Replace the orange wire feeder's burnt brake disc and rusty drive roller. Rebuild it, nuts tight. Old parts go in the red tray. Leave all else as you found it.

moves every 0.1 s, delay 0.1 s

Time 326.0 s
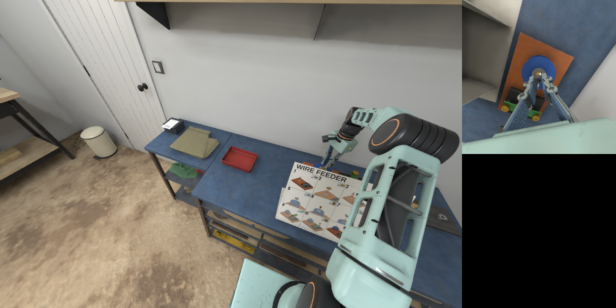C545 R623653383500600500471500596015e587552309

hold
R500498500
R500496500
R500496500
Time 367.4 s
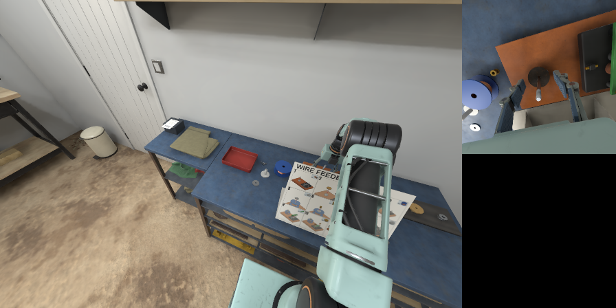C545 R623675382501600502592500461072e578561319

R500504500
hold
hold
R500500500500500500460
R500500500500500500460
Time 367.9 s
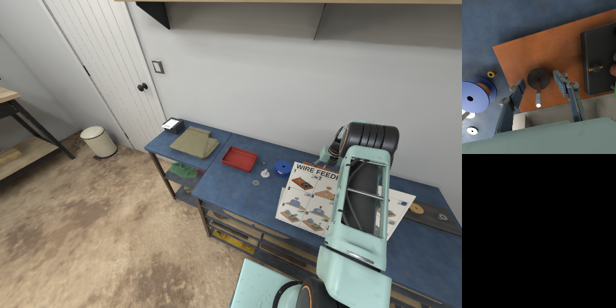C545 R623676382501600502592500461072e578561319

R500500500500500500460
R500500500500500500460
R500500500500500500490
R500500500500500500490
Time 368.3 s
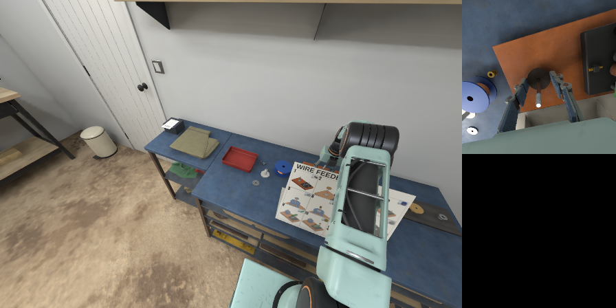C545 R623676382501600502592500461055e578561319

R500500500500500500490
hold
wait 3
R500494500
R500486500
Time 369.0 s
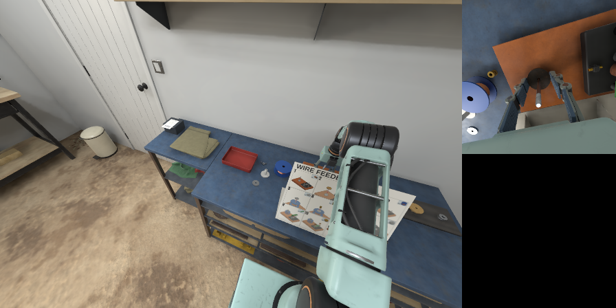C545 R623675382501600502592500461054e578561319

R500476500
R499470500
R500467500
R500468499
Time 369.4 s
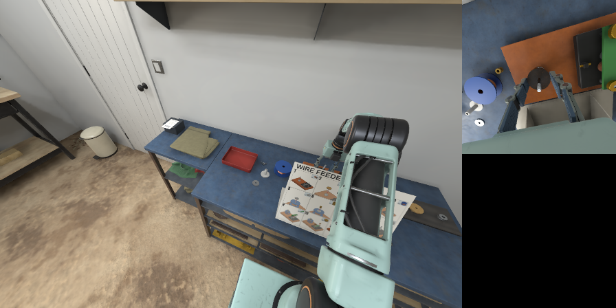C545 R623664383501600502592500461054e577556317

R500468500
R499467500
R494468502500499500500
R485470505500498500500
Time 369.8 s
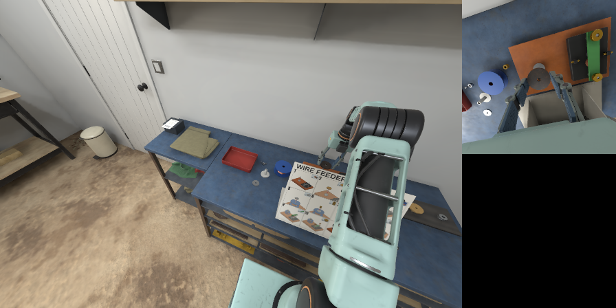C545 R622649383501600502592500461054e574547313

R471483510500496500500
R459499514499493500500
R452508516499492500500
R450509516500493500500
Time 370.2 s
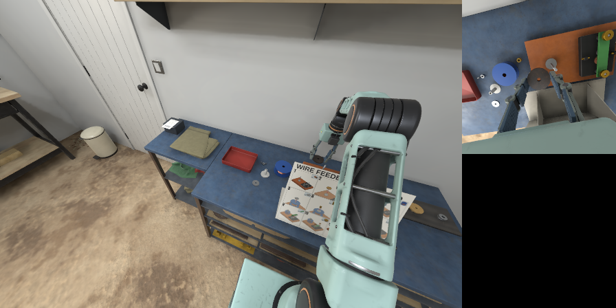C545 R606646388501600502595499470054e566543314

R450509516500493501500
R451510516500492501500
R452511516500492500500
R451510516501493500500
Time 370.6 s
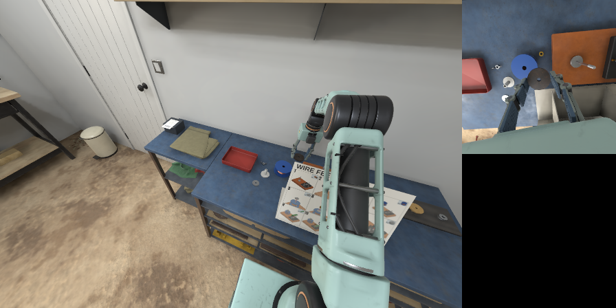C545 R587649394501600502598500479054e559544317

R451510516501493501500
R452510515500493501500
R451510516500493500500
R451510516500493500500
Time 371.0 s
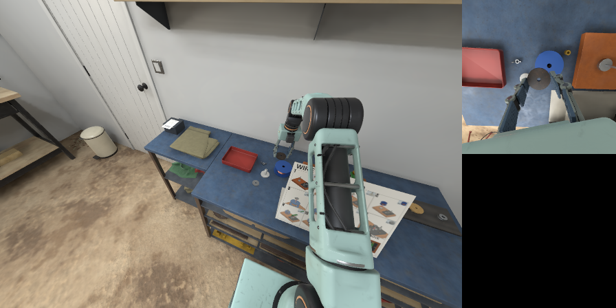C545 R565654401500600502599500490054e550546321

R452510515500493500500
R451510516501492501500
R451510516501492501500
R451510516501493500500
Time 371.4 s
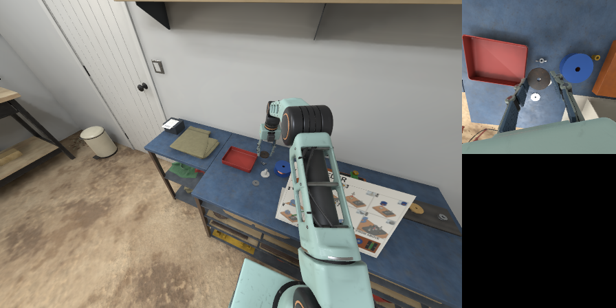C545 R544658408500600502600500502054e541553325

R451510516500493500500
R452512516500493500500
R460518513501494500500
R469524510501495500500
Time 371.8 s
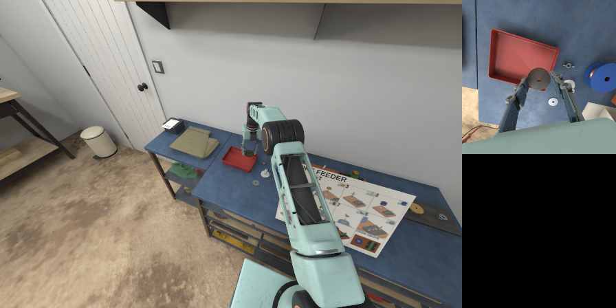C545 R523663415500600502599500512054e531566329

R481524506501497501500
R493522503
R498514502
R500509501
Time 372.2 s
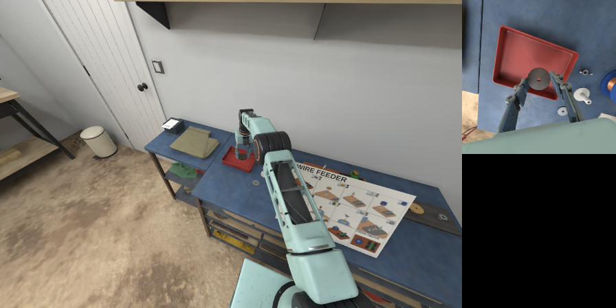C545 R516674417499600503599500516054e527578332

R500504500
hold
hold
hold
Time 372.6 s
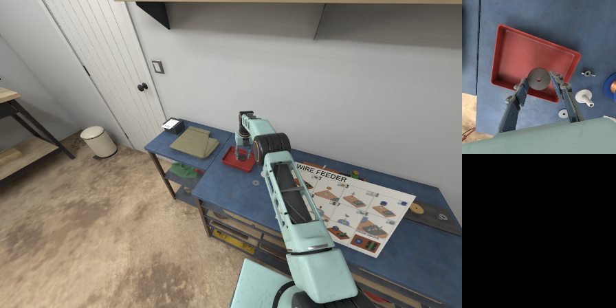C545 R516675417499600503599500516054e527578332

R502503500
R504508500499500500500
R504516500
R502521500
R501519499
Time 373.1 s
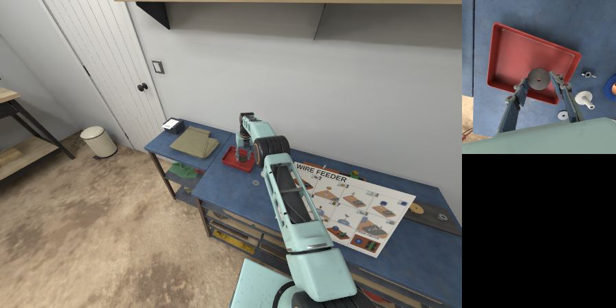C545 R517678417499600502599500516054e528582332

R500513500
R500509500
R500506501
hold
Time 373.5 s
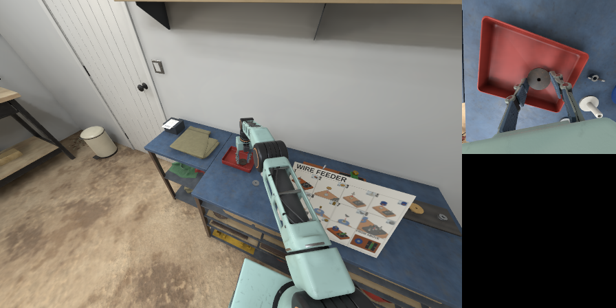C545 R517685417499600502599500516054e528588333

hold
R500501500500500500517
hold
hold
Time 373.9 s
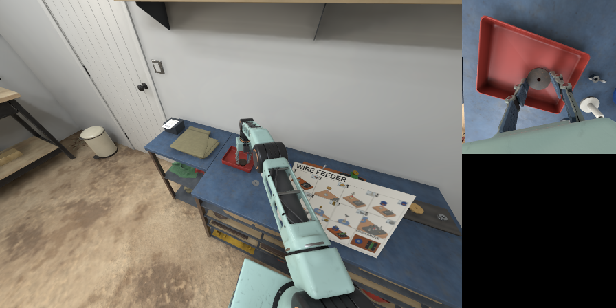C545 R517686417499600502599500516055e528588333

hold
R500498500
R500493500
R500485500
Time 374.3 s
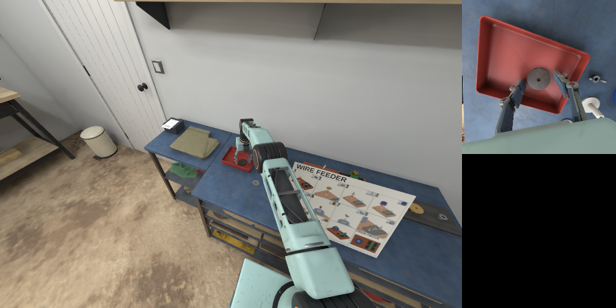C545 R517685417499600502599500516072e528587333

R500472500
R502462499
R512460495500502500500
R525463491500504500500
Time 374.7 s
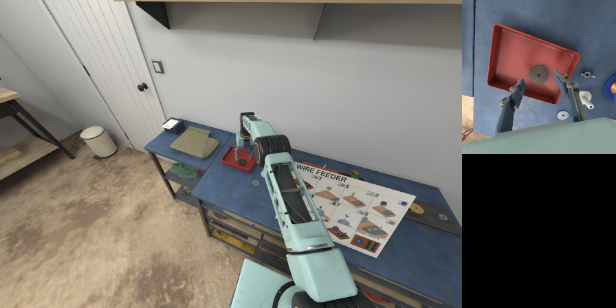C545 R517675417499600502599500516072e528578332

R537474487500507500500e511460491
R545485483499509500500e515467491
R548491482499509500500
R548491483499509500500
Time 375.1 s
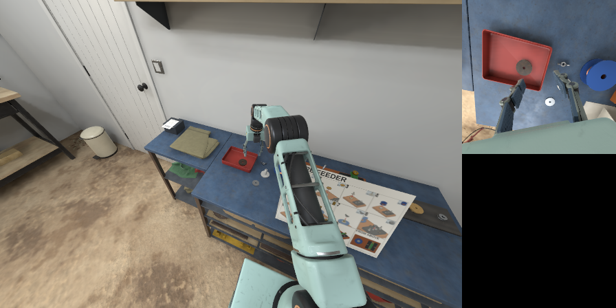C545 R535662410499600503600500504072e536557327

R549490482499509499500
R548491482499509500500
R548491482499509500500
R548491482499509500500
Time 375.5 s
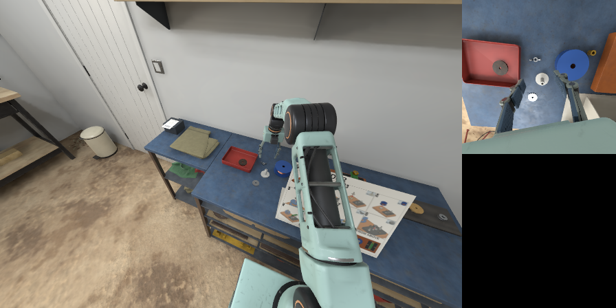C545 R556658403500600502600501490072e546549323

R548491482500509500500
R548491482500509500500
R549491482499509499500
R549491483499509499500
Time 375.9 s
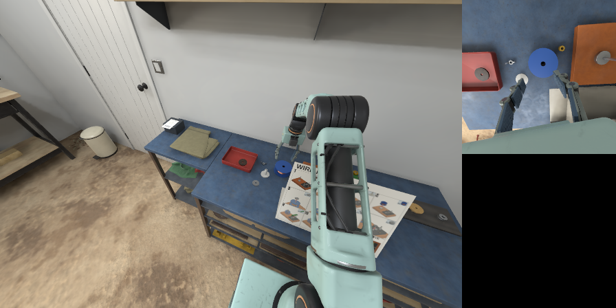C545 R578654395500600502597501477072e555544318

R548492482499509500500
R548491482500509500500
R548490482500509500500
R549491482499509500500
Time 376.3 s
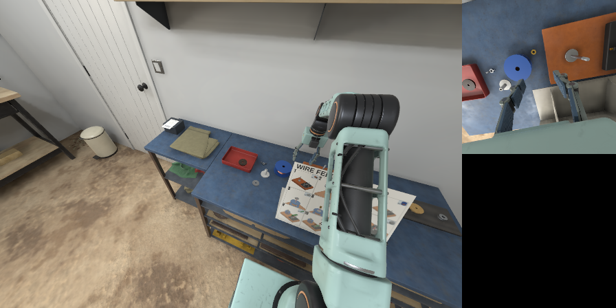C545 R599650387500600502593500463072e564542314

R548492482499509500500
R549491482500509500500
R548490482500509500500
R549491482500509499500
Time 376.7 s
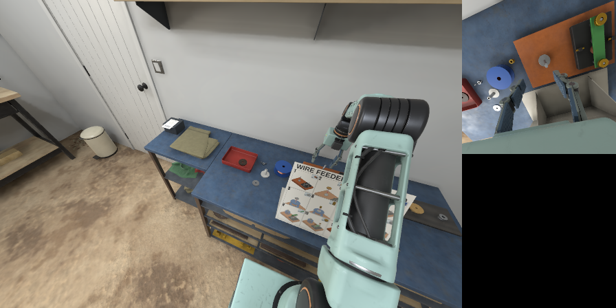C545 R620646379500600501587501451072e575544311

R548492483500509499500
R549491482500509500500
R549491481500509500500
R547492482500509500500
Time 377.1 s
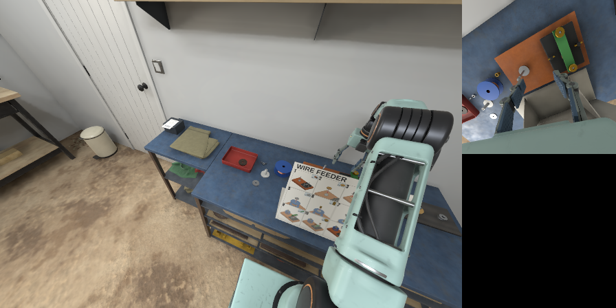C545 R642642371500600501579500439072e585549308

R548492482500509499500
R546495483500508499500
R538507486500507500500
R527522490500505500500
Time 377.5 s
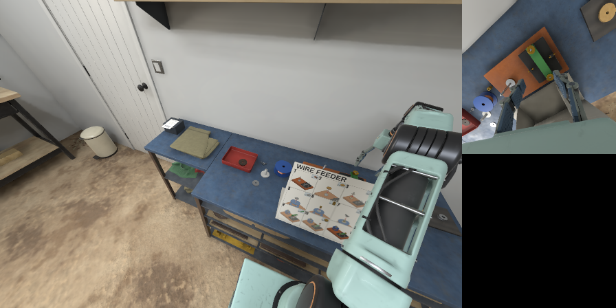C545 R660639364501600501572500430072e595557306

R515532495
R504533500500501499500
R500528500
R500523500
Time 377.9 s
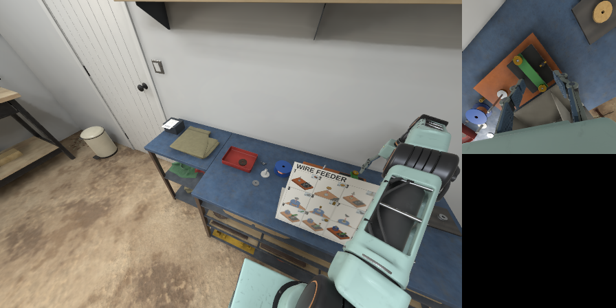C545 R667653362500600500568500427072e601568306

R500516500
R500508501
R500503501
hold
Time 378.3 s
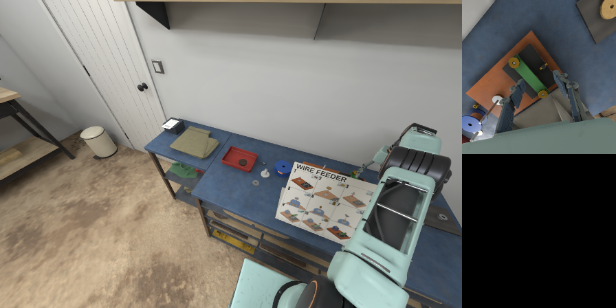C545 R667658362501600500568500427072e601570306

hold
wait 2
B500498500
B500494500
B500489500
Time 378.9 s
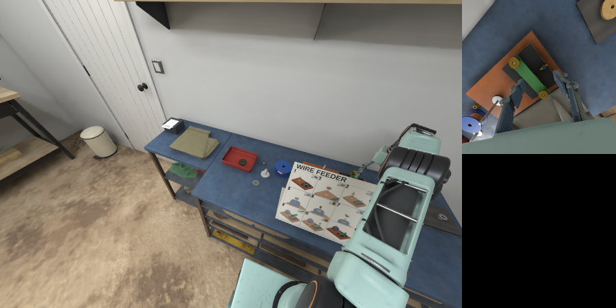C545 R667659362501600500568500427072e602570306

B500484500
B500480500
B500477500
B500474500
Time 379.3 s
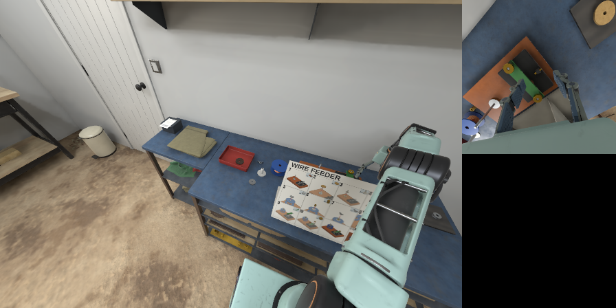C545 R667659362501600500568500427072e602570305

B500470500
B500467500
B500466500
B501464500
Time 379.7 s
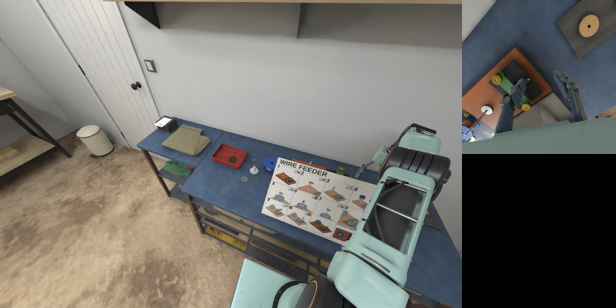C545 R667659362501600500568500427072e601570306

B501464500
B500464500
B500463500
B500464500
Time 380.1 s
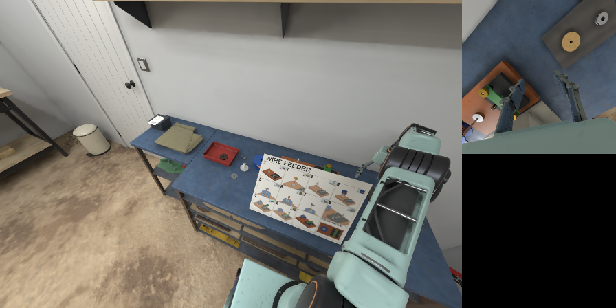C545 R667659362501600500568500427072e601570306

B500464500
B500466500
B500468500
B500472500
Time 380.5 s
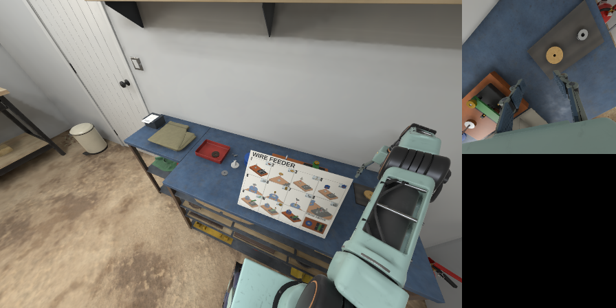C545 R667659362501600501568500427072e602570305

B500474500
B500478500
B500482500
B500486500
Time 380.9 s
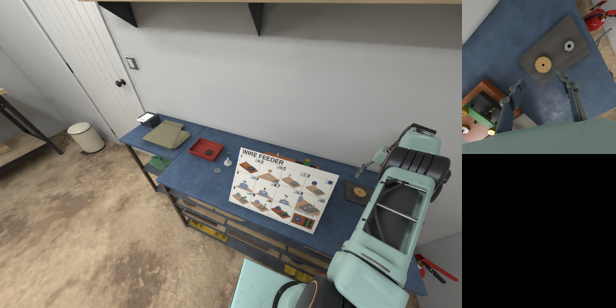C545 R667659362501600500568500427072e602570306

B500490500
B500494500
hold
hold
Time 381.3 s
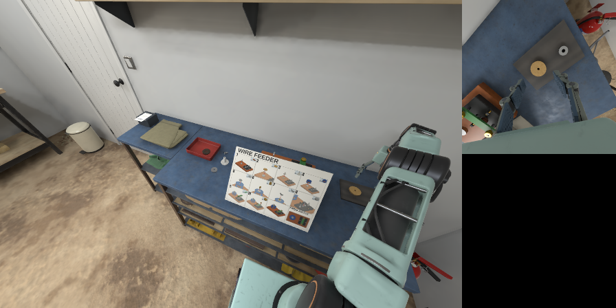C545 R667659362501600500568500427072e601570306

hold
R500493500
R500489500
R499499500
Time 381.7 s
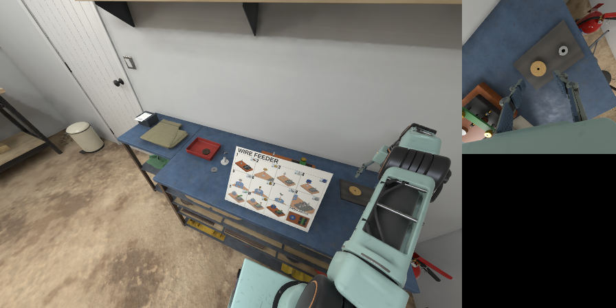C545 R667658362501600500568500427072e601570306

R498514500
R498526500
R499531500
R500528501
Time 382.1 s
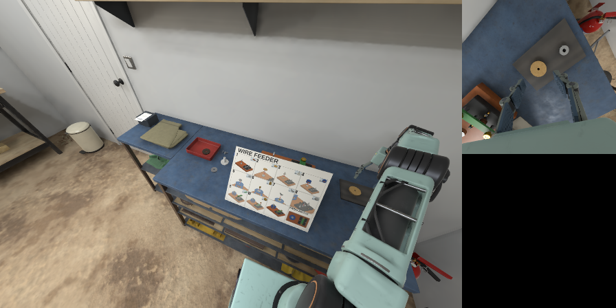C545 R667662362501600500568500427072e601571306

R500522501
R500515500
R500509500
hold
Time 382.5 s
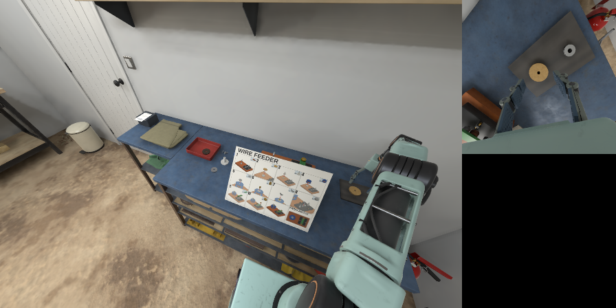C545 R666672362501600500568500427072e602577307

hold
R500500500
hold
R500501500
R502505501
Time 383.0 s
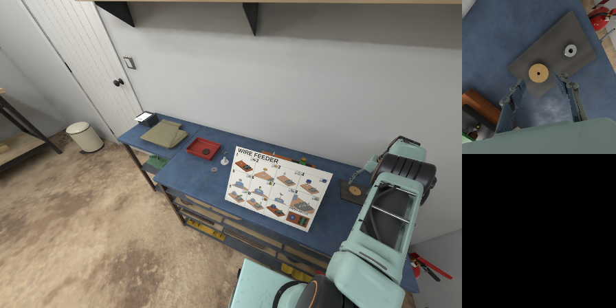C545 R666673362501600500568500427072e602577307

R503512502
R502519502
R500521501
R500517500
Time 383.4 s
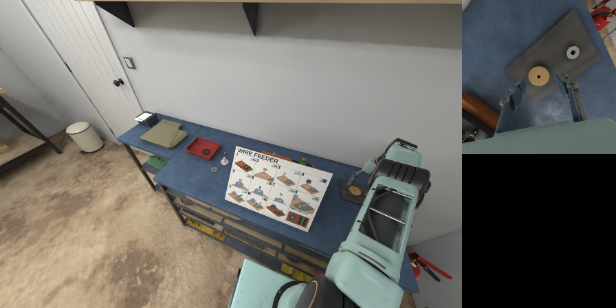C545 R667679363501600500568500427072e603585307

R500510500
R500504501
hold
hold
